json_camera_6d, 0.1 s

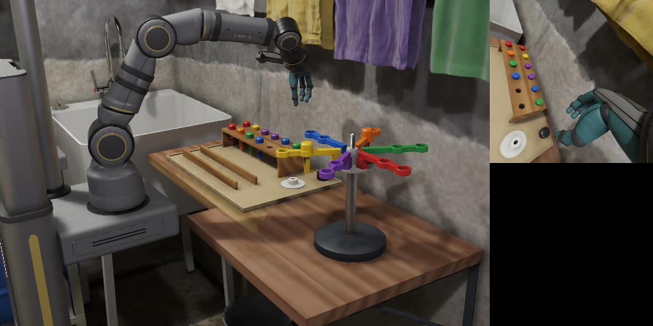R 146 -169 1552, 3 93 36, 50 -32 80, 34, tips 12 16 105, 18 63 106, 3 62 105. Base. Camera 632, -3 -94 -34
{"arm": {"position": [0.146, -0.169, 1.552], "rotation": [-0.865, -0.159, 0.475, 0.501, -0.324, 0.803], "gripper": 0.034, "thumb": [0.012, 0.016, 0.105], "index": [0.018, 0.063, 0.106], "middle": [0.003, 0.062, 0.105]}, "base": [0.000, 0.000, 0.000]}

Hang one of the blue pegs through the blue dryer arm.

{"arm": {"position": [0.140, -0.159, 1.595], "rotation": [-0.803, -0.193, 0.564, 0.595, -0.305, 0.743], "gripper": 0.034, "thumb": [0.013, 0.016, 0.105], "index": [0.018, 0.062, 0.106], "middle": [0.003, 0.062, 0.105]}, "base": [0.000, 0.000, 0.000]}
